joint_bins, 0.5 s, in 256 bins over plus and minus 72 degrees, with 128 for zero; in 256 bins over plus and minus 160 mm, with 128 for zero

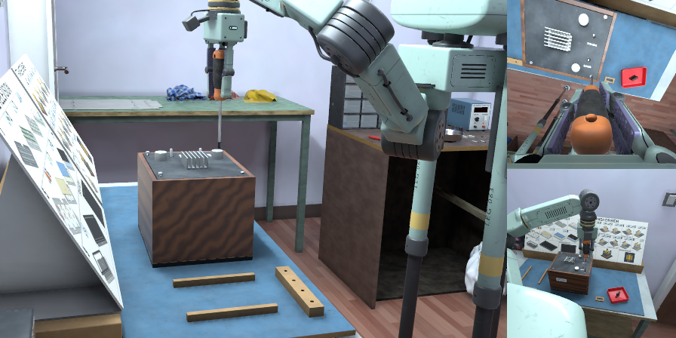R joints -46 120 62 101 53 107 -83, 610 -107 306, 0 0 -100, 26 -97 0, 28. Torso joints 611. Base. Camera 868 1120 441, -25 -94 -24, -97 25 4

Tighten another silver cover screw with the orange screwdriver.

127 130 130 128 127 126 32 0 129 128 128 128
